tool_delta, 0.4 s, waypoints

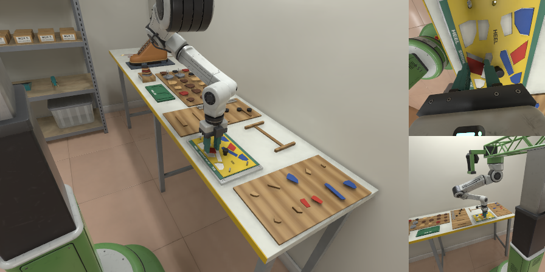R 55 550 718, 0 100 0, 88 0 48, 33. Base. Camera 1450, 3 57 82, 100 -5 0

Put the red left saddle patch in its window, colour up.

R503499514500500500494
